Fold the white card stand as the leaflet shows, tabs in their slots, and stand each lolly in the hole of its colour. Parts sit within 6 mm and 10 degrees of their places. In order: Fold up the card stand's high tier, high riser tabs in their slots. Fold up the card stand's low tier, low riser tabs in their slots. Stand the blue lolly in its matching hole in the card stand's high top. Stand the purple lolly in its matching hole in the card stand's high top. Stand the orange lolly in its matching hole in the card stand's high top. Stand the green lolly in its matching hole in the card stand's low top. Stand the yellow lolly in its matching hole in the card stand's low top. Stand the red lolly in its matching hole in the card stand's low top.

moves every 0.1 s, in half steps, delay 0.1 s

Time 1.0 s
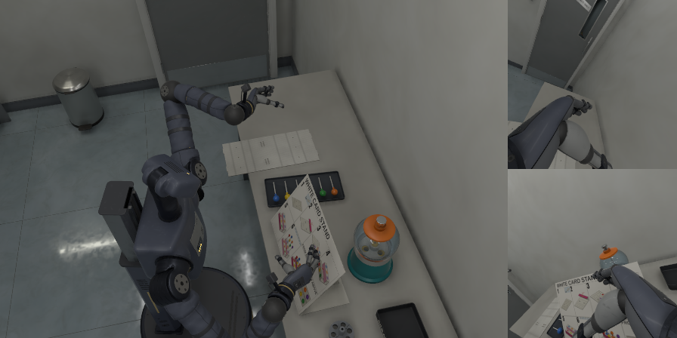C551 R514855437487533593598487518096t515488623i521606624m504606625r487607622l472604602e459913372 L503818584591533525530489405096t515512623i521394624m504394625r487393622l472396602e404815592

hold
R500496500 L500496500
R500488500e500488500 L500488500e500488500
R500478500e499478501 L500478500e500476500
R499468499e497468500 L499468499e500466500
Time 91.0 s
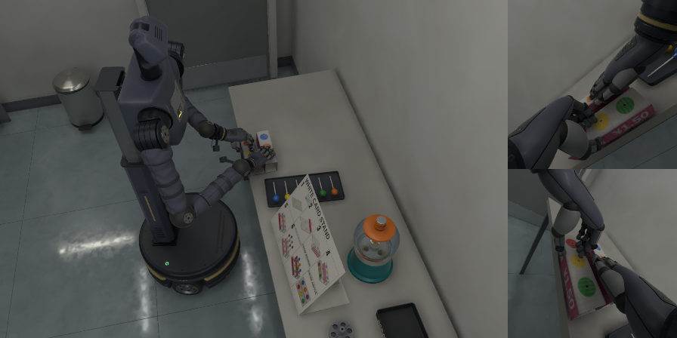C551 R480923584512597519546477586031t555604574i527644597m505655600r482645597l460622585e412880494 L467916606528596506406529482026t515474624i521432625m503432625r487432622l472430609e385883666

L502510502501500492500m501498501
L500512502504500482500
L500514502505500476500i500499500e491496509
L502516500505500472500e495496508
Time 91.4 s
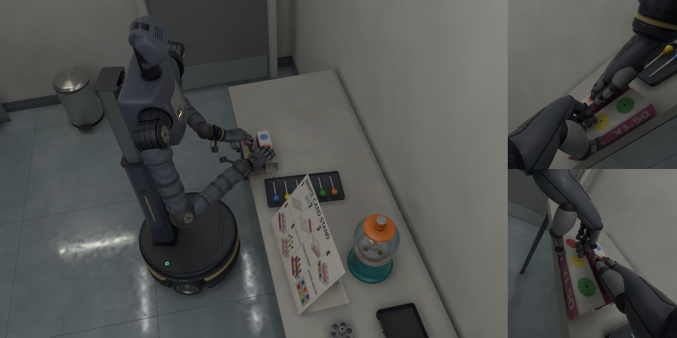C551 R480923584512597519546477586031t555604574i527644597m504654600r482645598l460622585e412880494 L467917606534594507408535483026t515474624i521433625m504432625r487432622l472430609e384883667

L504514500505500476500m500499501
L504510500502500484500
L504508500t500499500
hold
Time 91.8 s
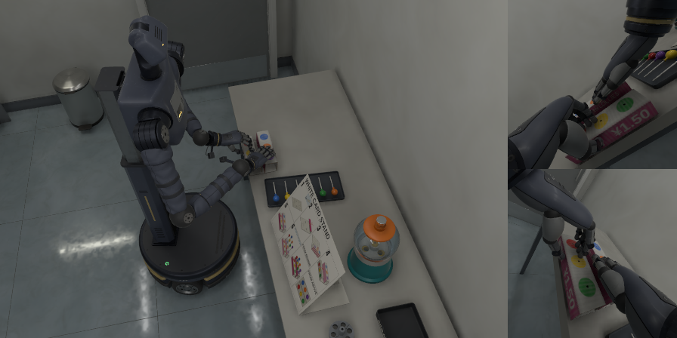C551 R480923584512597519546477586031t555604574i526644597m504654600r482645598l460622585e412880494 L467918606549587510415550484027t515475624i521433625m504432625r487432622l472430609e383882668

Rr500495506 L504506500500500500500
Ri501494507 Lt500498500
Lm500500501
L506506503m500501500
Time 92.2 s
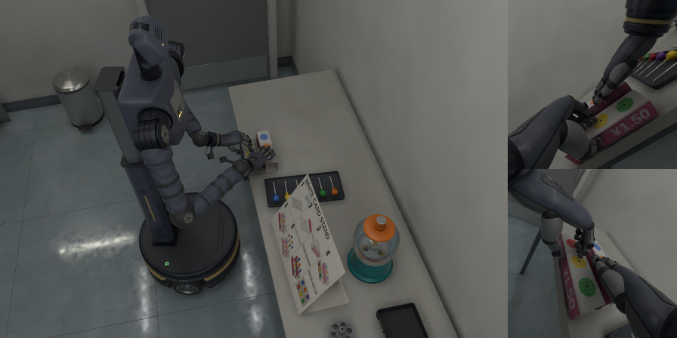C551 R480923584512597519546477586031t555604574i527644597m504655600r482645598l460622585e412880494 L467918606551586510416552484027t515474625i521433625m504432626r487432622l472430609e383882668

Ri501495505 L508506503
Ri501494506r499495505
Ri501495505 L510506503
Ri500493506 L510506503
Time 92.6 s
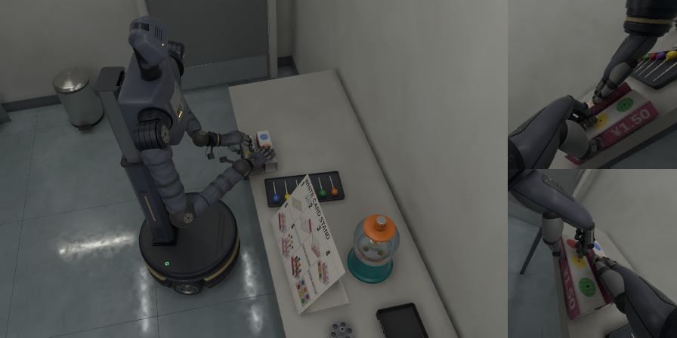C551 R480923584512597519546477586031t555604574i527644597m505655600r482645598l460622585e412880494 L467918606550586510416551484027t515474625i521433625m504432626r487432622l472430609e383882668

Rm507470523 L510506503t501497499
hold
Ri500492507
hold
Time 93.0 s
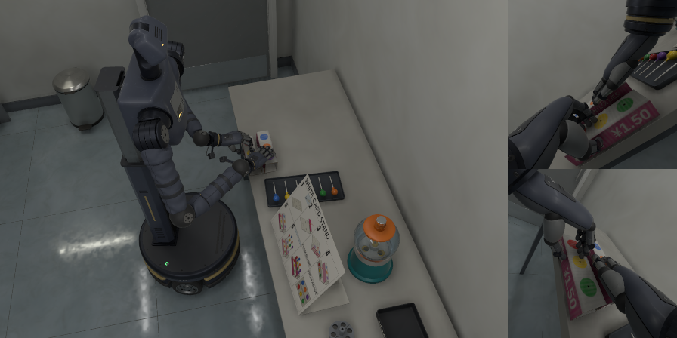C551 R480923584512597519546477586030t555604574i527643596m504654601r482645598l460622585e412880495 L468918606550586510416551484027t515475624i521433625m504432626r487432622l472430609e383882668

Rr500495505 Lm500501499
Ri501494506 L506508501
Ri500494507 Lt501496500
Rm507471523r500496505 L506510503m500502500
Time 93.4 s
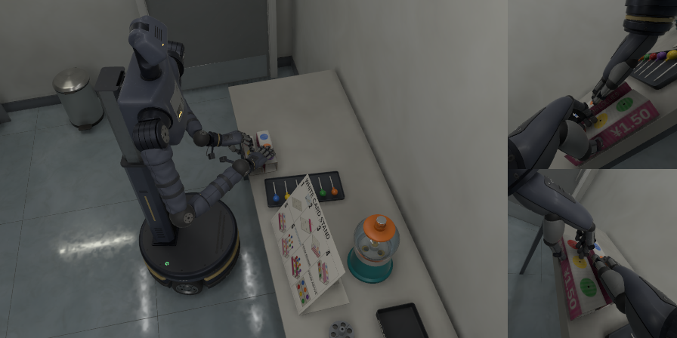C551 R480923584512597519546477586030t555604574i527642597m504654601r482644598l460622585e412880495 L468918606550586510416551484027t515474624i521433625m504431625r487432622l472430609e383882668

Ri500494507 L508510503m500503500
Ri500493508 L508512503
Rr500496504 L506512503m500505499
Ri500494507r500495505
